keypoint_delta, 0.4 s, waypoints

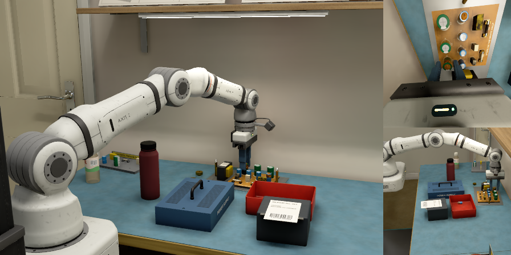R 170 504 1496, 0 100 1, -45 1 -89, 31. Base. Camera 546, 0 24 97, 100 2 0

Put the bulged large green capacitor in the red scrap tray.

R500500500486500474514499528
